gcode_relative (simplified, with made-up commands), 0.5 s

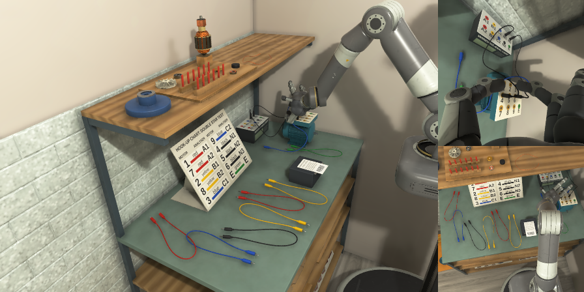R 687 -279 225, 63 -56 -53, 4 -66 75, 20, tips 0 -23 158, 30 124 157, 0 20 160, -30 124 157. Base. Camera 160 1200 910, 47 -73 -49, -86 -51 -6

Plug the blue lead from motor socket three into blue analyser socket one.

G91 G1 X8.5 Y50.8 Z-44.5 A-11.0 B32.9 C26.2 S19.9
